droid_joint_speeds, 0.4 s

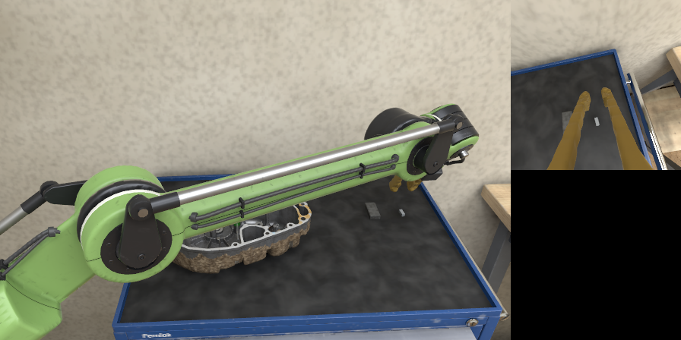R joints -24 62 91 30 76 -70, 963 555 52, 1 55 -84, 100 0 1, 23. Torso joints 184. Camera 607 -239 630, 1 84 -55, 100 -3 -2

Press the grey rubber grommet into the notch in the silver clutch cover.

[0.08, -0.11, 0.16, 0.03, 0.15, -0.26, 0.80, 0.000]
